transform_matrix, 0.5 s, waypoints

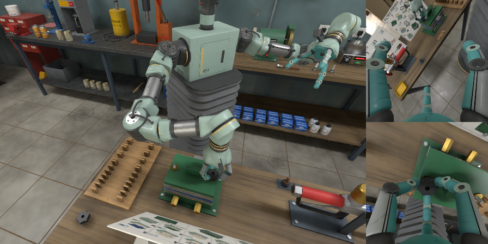R 503 -268 154, 0 0 -100, -84 -55 0, 33, tips 0 -24 147, 21 12 147, -22 13 147. L 435 219 403, 14 -78 -61, -98 -18 0, 142, tips 0 82 147, 71 -41 147, -71 -41 147. Base. Camera 791 -562 747, -65 37 -66, 50 87 0
right matrix: 0.549 -0.836 0.001 0.503 -0.836 -0.549 0.002 -0.268 -0.001 -0.002 -1.000 0.154; gripper: 0.033; thumb: 0.000 -0.024 0.147; index: 0.021 0.012 0.147; middle: -0.022 0.013 0.147
left matrix: 0.111 -0.984 0.140 0.435 -0.600 -0.179 -0.780 0.219 0.793 0.002 -0.610 0.403; gripper: 0.142; thumb: 0.000 0.082 0.147; index: 0.071 -0.041 0.147; middle: -0.071 -0.041 0.147
base: 0.000 0.000 0.000

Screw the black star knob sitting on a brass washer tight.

right matrix: -0.407 -0.913 0.000 0.502 -0.913 0.407 -0.001 -0.268 0.001 0.000 -1.000 0.152; gripper: 0.015; thumb: 0.000 0.000 0.135; index: -0.008 -0.004 0.129; middle: 0.006 -0.004 0.129
left matrix: 0.109 -0.984 0.141 0.435 -0.600 -0.179 -0.780 0.219 0.793 0.001 -0.610 0.403
